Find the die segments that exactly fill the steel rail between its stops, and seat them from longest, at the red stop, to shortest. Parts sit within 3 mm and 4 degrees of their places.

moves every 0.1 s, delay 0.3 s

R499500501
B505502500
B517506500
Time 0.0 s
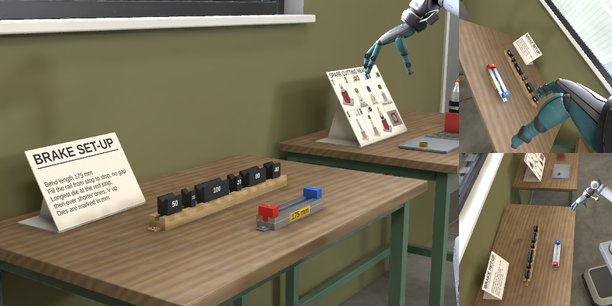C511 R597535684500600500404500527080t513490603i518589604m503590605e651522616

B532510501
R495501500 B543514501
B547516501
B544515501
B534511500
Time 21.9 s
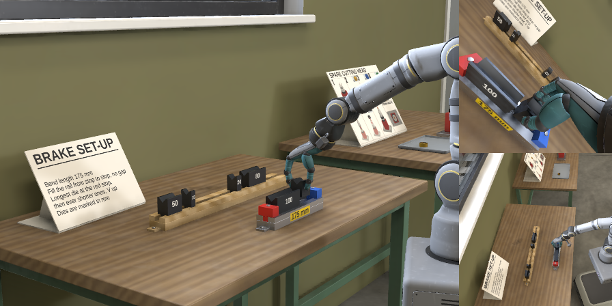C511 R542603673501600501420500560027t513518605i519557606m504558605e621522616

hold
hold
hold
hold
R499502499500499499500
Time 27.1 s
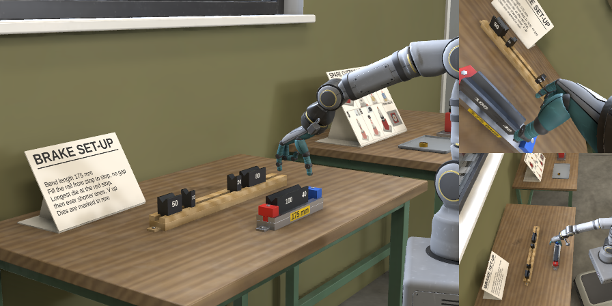C511 R536593675505600505420501560043t513500605i513575606m505537562e619522618

R448501544t500505500i500498500e461523549
R448501544499500503500t500503500i500495500
R449503544498500503500t500501500i500499500
R453506541t500502500i500497500
R464513531499499502500t500501500i500501500
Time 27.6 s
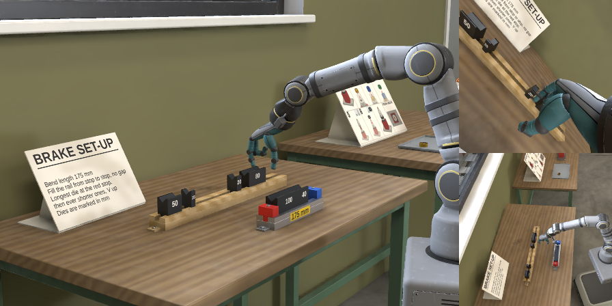C511 R514593693503600502420501560028t513510605i513567606m505537562e603529637

R477518519
R489515509
R496509504
R499504502
hold
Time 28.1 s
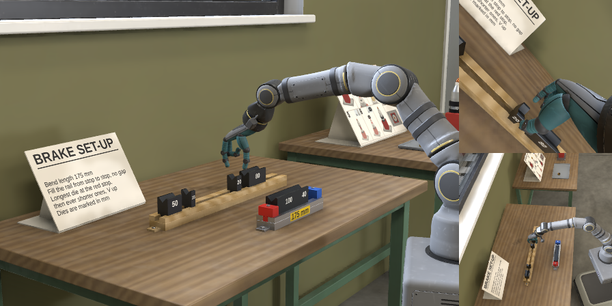C511 R503598703502600500420501560028t513511605i513567606m505537562e591541649

hold
R500500500
hold
hold
R500506500
R500512500499500501500t500503500i500497500
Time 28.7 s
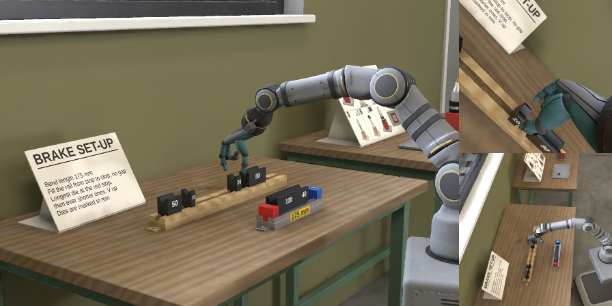C511 R503599704501600501420500560028t513511605i513567606m505537562e591541649

R500517500t500505500i500495500
R500517500i500495500
R500512500t500504500i500494500
Rt500504500i500494500
Rt500504500i500494500
Rt500504500i500494500
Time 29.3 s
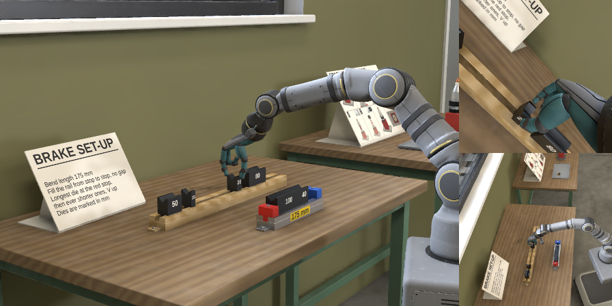C511 R503604704500600500420500560021t513515605i513563606m505537562e591542650

Rt500503499i501495499
Rt500508498i501490497m500500498
Rt501514496i502485495m500500497
R500498500t501515497i502485496
R500489500t501515497i502485496m500500497
R501477500m500500497
R505463498
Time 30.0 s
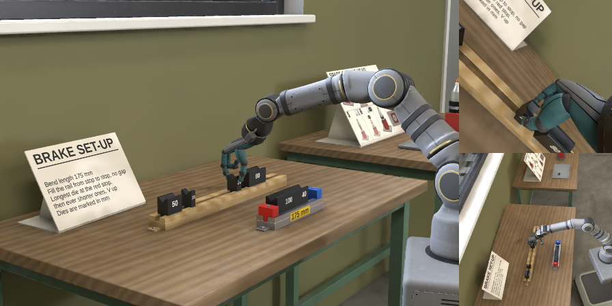C511 R503605704500600500420500560016t513518604i513558605m505537560e591542650

R512455494m500500497
R528461487
R544473479
R556486474m500500498
R562494471
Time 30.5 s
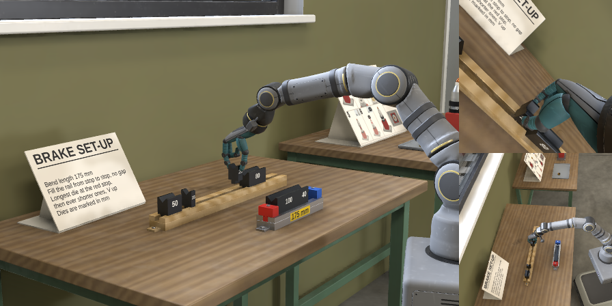C511 R505594703500600500420500560016t513518604i513558605m506537556e595537647

R564498470
R564500469m500501498
R562501467
R557504466
R545514472
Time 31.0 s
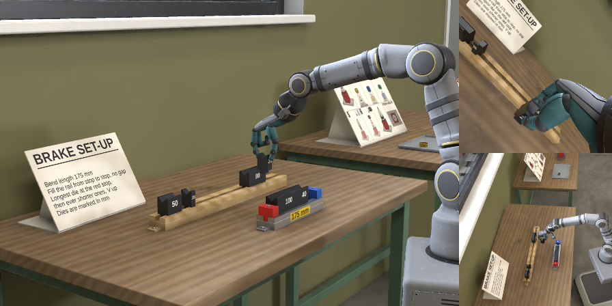C511 R527589692499600501420499560016t513518604i512558605m506537554e613524630

R530524480
R516530489
R507529496
R503521499
R501512500500501500500
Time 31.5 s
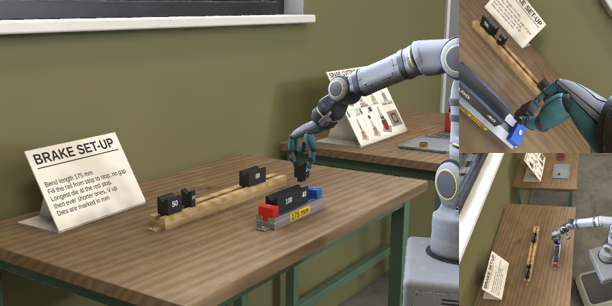C511 R546594680500600501420499560016t513518604i512558605m506538552e621522614

hold
hold
hold
hold
R498501500
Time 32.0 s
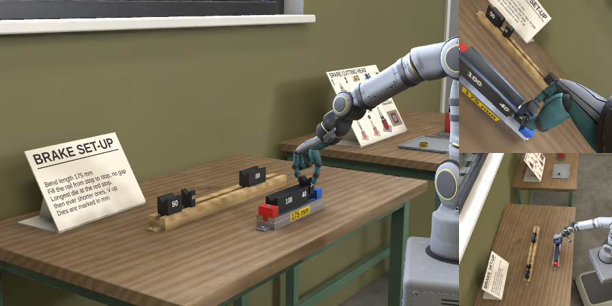C511 R547601679500600500420500560016t513518604i512558605m506538552e620522615

R497503500
R497506499
R498508499
R498508498
R498507497
R497504497
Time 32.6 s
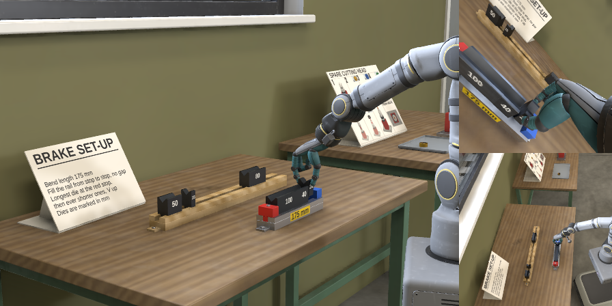C511 R546603679500600500420500560016t513518604i512558605m506538552e620522616

R497503498
R498502499500499500500
R499502499
hold
hold
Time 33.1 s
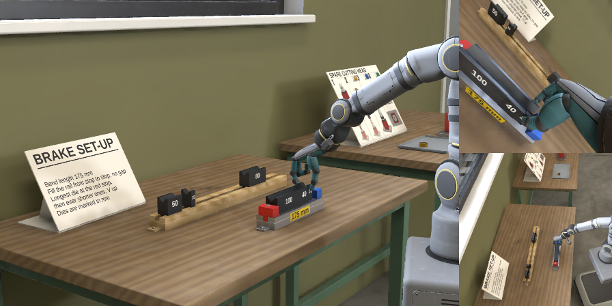C511 R546605678500600500420500560016t512518604i512557605m506538552e619522617

R499500500
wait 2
Rt501508498i501492498
Rt500501500i500500501
R500499501t500499500i500501500
R500497501t500498500i500502500
R500487501t500498500i500502499
R496476500t500497500i500502500
R481468497t500493500i500508500m500499504
R464468494t501495500m500500505
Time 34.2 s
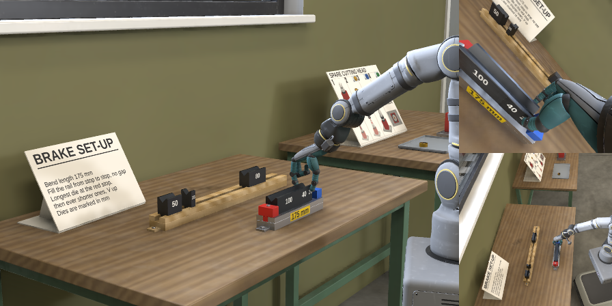C511 R546605678500600500420500560020t512516604i512560606m506538552e620522617

R446477491t501497500m500500506
R435487489i501502500m500500505
R428495488m500500504
R426498487m500499504
R425500487
